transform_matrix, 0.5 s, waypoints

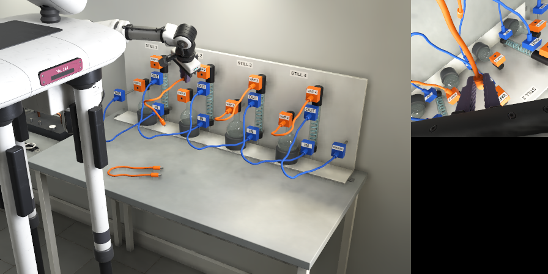R 704 -77 346, 46 31 -83, 21 87 44, 14. Base. Camera -814 -1066 999, 77 46 -44, 51 -86 1
matrix: -0.862 0.207 0.462 0.704 0.375 0.875 0.308 -0.077 -0.341 0.439 -0.832 0.346; gripper: 0.014
base: 0.000 0.000 0.000

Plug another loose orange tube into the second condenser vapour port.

matrix: -0.891 0.008 0.453 0.775 0.230 0.869 0.438 -0.072 -0.390 0.495 -0.776 0.332; gripper: 0.000
